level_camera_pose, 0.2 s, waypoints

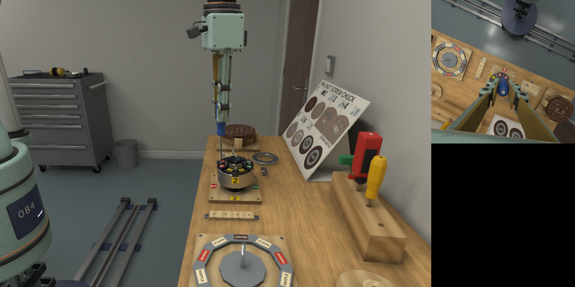R 15 195 713, 0 100 0, -22 0 98, 25. Camera 432, 0 38 93, 100 0 0
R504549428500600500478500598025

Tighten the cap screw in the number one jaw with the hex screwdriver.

R504547428500600500450500586000
